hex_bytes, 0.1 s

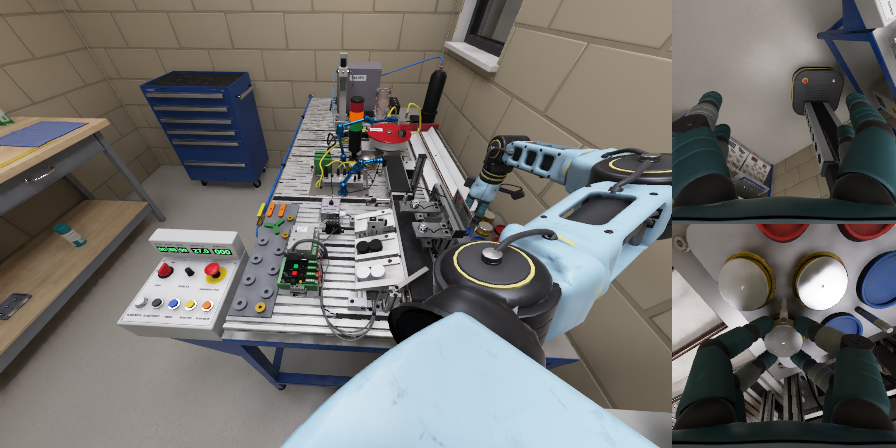R 426 491 521, 0 100 0, -54 0 -84, 17, tips 19 -17 130, 19 17 130, -19 14 129, -19 -14 129. L -445 267 -68, 0 100 0, 70 0 72, 112, tips 19 66 131, 19 -66 131, -19 -66 131, -19 66 131. Base. Head -46 46. Camera 572, 0 72 70, 100 0 0

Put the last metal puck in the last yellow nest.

7FF8017F1800800800D748017D380780084180D80083380D8007C680D800800800800800800000800800800800800800800800800800800800800800800800800
